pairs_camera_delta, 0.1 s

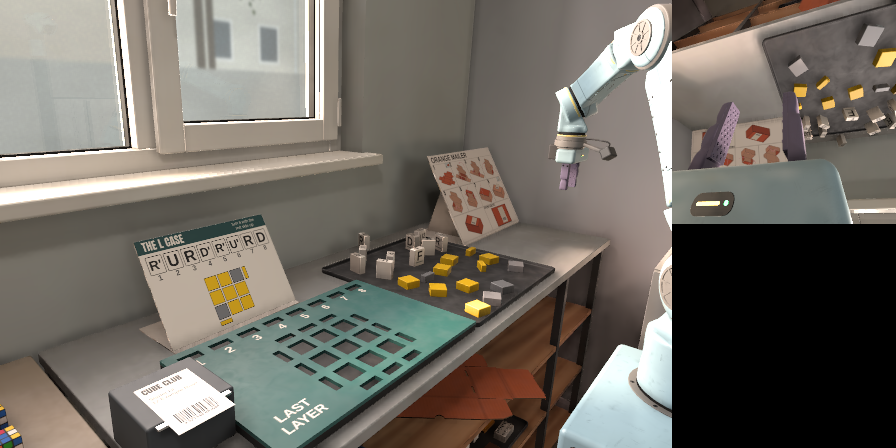R 555 -96 1142, -1 96 26, -70 18 -70, 48. Camera 445, 1 -96 -26

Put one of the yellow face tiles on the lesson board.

position x=-27 y=+20 z=+25 rotation rx=+0.0 ry=+2.4 rz=+0.7
